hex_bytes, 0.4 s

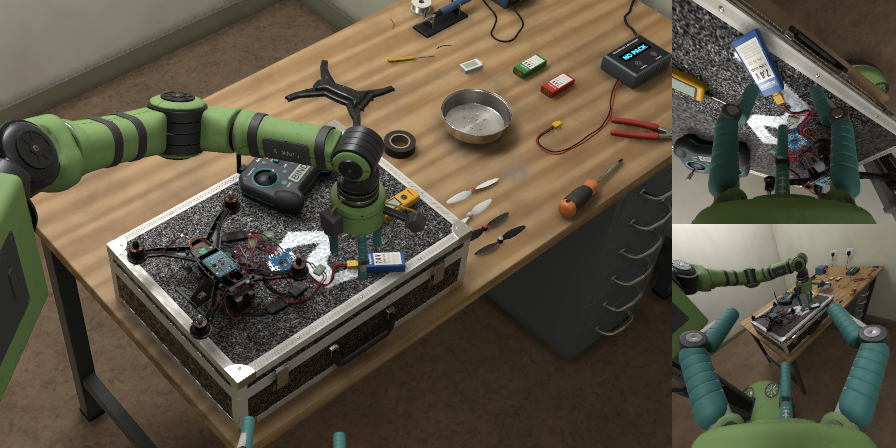R -16 1062 665, 2 7 100, 95 -30 0, 102. L 80 1340 1190, 5 100 4, 17 3 -99, 66. Camera 2250, 2 73 68, 100 -3 0

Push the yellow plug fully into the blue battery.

80080080080080080000081D8167FC7D183E85D593
